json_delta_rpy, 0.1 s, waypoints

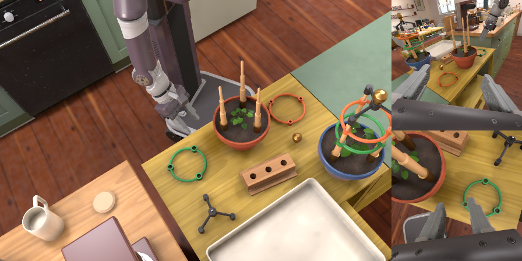R 238 -472 936, 47 -1 -88, -5 -100 -1, 42. L 326 62 1042, 17 -97 -19, -94 -10 -32, 94. Base. Camera 623 -911 1876, -33 39 -86, 88 46 -12

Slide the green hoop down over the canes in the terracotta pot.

{"right": {"position": {"x": -16.5, "y": -15.6, "z": -61.8}, "rotation": {"roll": -0.4, "pitch": 2.9, "yaw": -0.1}}, "left": {"position": {"x": 0.5, "y": 0.0, "z": -0.2}, "rotation": {"roll": -0.1, "pitch": -0.1, "yaw": 0.0}}, "base": {"forward": 0.8, "left": 0.4, "turn_left": 0.0}}
